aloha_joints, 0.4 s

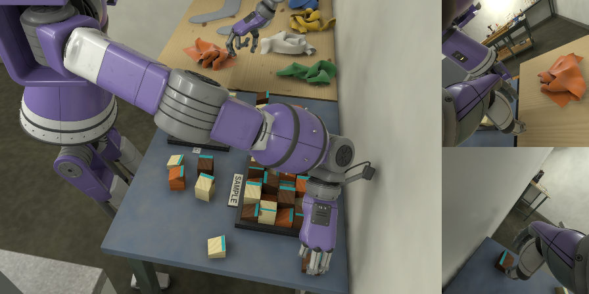R joints 101 42 -125 59 -103 80 -50, 507 -462 58, -1 0 -100, -27 -96 0, 44, tips 15 17 124, 24 77 125, 6 76 125, -10 41 66. L joints 96 41 -99 72 112 -105 -140, 423 259 118, -1 1 -100, 99 15 -1, 51, tips 15 -13 124, 23 -80 125, 6 -80 125, -10 -41 66. Torso joints 514. Base. Camera 298 -804 730, 3 70 -71, 100 -5 -1
[1.672, 0.720, -1.719, 1.254, 1.955, -1.830, -2.441, 0.54, 0.015, -0.013, 0.124, 0.023, -0.080, 0.125, 0.006, -0.080, 0.125, -0.010, -0.041, 0.066, 1.768, 0.734, -2.187, 1.038, -1.800, 1.397, -0.871, 0.46, 0.015, 0.017, 0.124, 0.024, 0.077, 0.125, 0.006, 0.076, 0.125, -0.010, 0.041, 0.066, 0.514, 0.000, 0.000, 0.000]

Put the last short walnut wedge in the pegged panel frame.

[1.671, 0.720, -1.719, 1.253, 1.955, -1.830, -2.442, 0.54, 0.015, -0.013, 0.124, 0.023, -0.079, 0.125, 0.006, -0.080, 0.125, -0.010, -0.041, 0.066, 1.759, 0.732, -2.186, 1.038, -1.804, 1.386, -0.859, 0.46, 0.015, 0.017, 0.124, 0.024, 0.077, 0.125, 0.006, 0.077, 0.125, -0.010, 0.041, 0.066, 0.514, 0.000, 0.000, 0.000]
